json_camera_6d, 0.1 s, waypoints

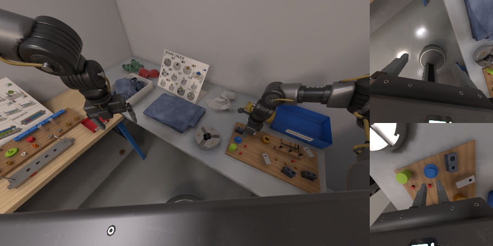R 348 63 712, 0 60 80, 57 -66 49, 24. L -261 0 488, 0 60 80, 96 -22 16, 110. Base. Camera 712, 0 -60 -80
{"right": {"position": [0.348, 0.063, 0.712], "rotation": [-0.823, -0.455, 0.341, 0.569, -0.659, 0.493], "gripper": 0.024}, "left": {"position": [-0.261, 0.000, 0.488], "rotation": [-0.273, -0.770, 0.577, 0.962, -0.222, 0.160], "gripper": 0.110}, "base": [0.000, 0.000, 0.000]}

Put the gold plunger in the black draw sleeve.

{"right": {"position": [0.403, 0.069, 0.712], "rotation": [-0.822, -0.454, 0.344, 0.570, -0.658, 0.492], "gripper": 0.024}, "left": {"position": [-0.261, 0.000, 0.488], "rotation": [-0.272, -0.770, 0.578, 0.962, -0.219, 0.161], "gripper": 0.110}, "base": [0.000, 0.000, 0.001]}
